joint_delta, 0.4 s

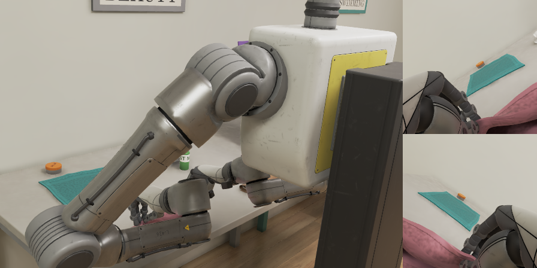R joints 9 33 -72 122 -39 -73 82, 426 -62 71, 36 11 -93, 93 8 37, 0, tips 18 45 132, 24 62 135, 6 62 136, -11 57 131. L joints 21 43 -89 125 -40 -89 104, 417 119 71, 40 -4 -92, -92 -8 -39, 0, tips 19 -52 131, 25 -63 137, 5 -59 135, -11 -54 131. Torso joints 826. Base. Camera -419 802 667, 66 -69 -31, -71 -70 7

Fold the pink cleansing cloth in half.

R492502497485463517517499t500510496i499492497m500495498r500501500 L495495496486476499508500t503472483i495528487m500512494 B500500500
